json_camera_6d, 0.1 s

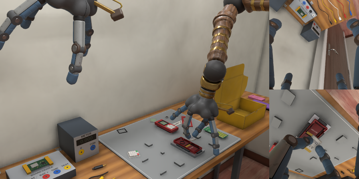R 238 185 1032, -20 90 39, -82 6 -57, 15, tips 0 -17 179, 127 0 171, 0 18 179, -127 0 172. L -201 -97 575, -48 77 42, 64 64 -43, 195, tips 0 110 179, 110 0 179, 0 -110 179, -110 0 179. Camera 606, 1 -94 -34
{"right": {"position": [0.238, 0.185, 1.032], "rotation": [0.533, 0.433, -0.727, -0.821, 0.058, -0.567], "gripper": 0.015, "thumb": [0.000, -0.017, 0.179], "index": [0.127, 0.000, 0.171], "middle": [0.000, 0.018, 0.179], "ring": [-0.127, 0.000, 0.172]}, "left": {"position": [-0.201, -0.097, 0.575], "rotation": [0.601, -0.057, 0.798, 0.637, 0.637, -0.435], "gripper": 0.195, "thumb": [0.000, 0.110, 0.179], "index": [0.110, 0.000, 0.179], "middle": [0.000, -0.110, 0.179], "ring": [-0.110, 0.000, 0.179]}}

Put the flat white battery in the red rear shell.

{"right": {"position": [0.243, 0.211, 1.033], "rotation": [0.577, 0.300, -0.760, -0.816, 0.179, -0.549], "gripper": 0.000, "thumb": [0.000, -0.012, 0.177], "index": [0.127, 0.000, 0.172], "middle": [0.000, 0.012, 0.176], "ring": [-0.127, 0.000, 0.172]}, "left": {"position": [-0.202, -0.097, 0.575], "rotation": [0.601, -0.058, 0.797, 0.637, 0.637, -0.434], "gripper": 0.195, "thumb": [0.000, 0.110, 0.179], "index": [0.110, 0.000, 0.179], "middle": [0.000, -0.110, 0.179], "ring": [-0.110, 0.000, 0.179]}}
